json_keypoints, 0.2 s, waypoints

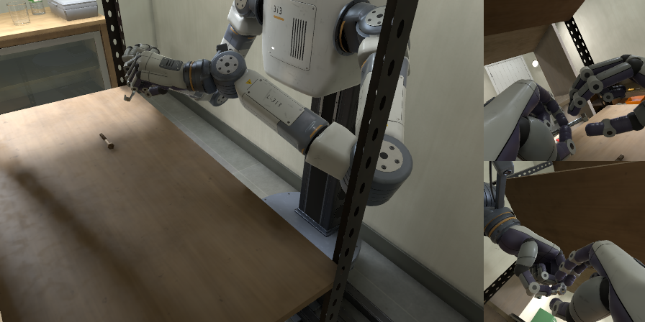R 511 -57 964, 65 74 -14, -4 23 97, 24, tips 15 27 124, 24 66 125, 6 66 125, -10 40 66, -21 39 60. L 538 -35 956, 44 -60 -66, -60 35 -72, 0, tips 18 -39 107, 19 -51 107, 6 -45 63, -10 -42 56, -22 -42 51. Camera 787 706 1279, -48 -67 -56, -81 58 1
{"right": {"points": [432.5, -146.5, 981.5, 511.8, -62.2, 943.1, 509.8, -52.2, 985.9], "thumb": [15.0, 27.3, 124.1], "index": [23.7, 66.4, 125.4], "middle": [6.2, 66.2, 125.0], "ring": [-9.6, 40.5, 65.6], "little": [-21.2, 38.7, 59.6]}, "left": {"points": [484.9, 37.5, 1035.3, 532.2, -31.6, 948.7, 544.2, -38.5, 963.1], "thumb": [18.3, -38.7, 106.6], "index": [19.2, -51.4, 107.5], "middle": [6.5, -44.7, 62.8], "ring": [-10.1, -42.4, 56.3], "little": [-21.8, -41.8, 51.0]}}

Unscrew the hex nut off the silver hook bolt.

{"right": {"points": [431.0, -145.0, 981.8, 504.5, -55.3, 943.9, 515.7, -57.3, 986.7], "thumb": [14.3, 26.8, 124.0], "index": [23.7, 66.8, 125.4], "middle": [6.2, 66.2, 124.9], "ring": [-9.6, 40.6, 65.4], "little": [-21.0, 38.8, 59.1]}, "left": {"points": [475.4, 43.5, 1021.1, 533.9, -33.0, 948.7, 544.4, -37.9, 965.2], "thumb": [20.0, -50.9, 101.5], "index": [24.3, -34.0, 90.7], "middle": [6.4, -44.8, 62.8], "ring": [-10.5, -41.9, 56.8], "little": [-21.2, -40.9, 51.7]}}
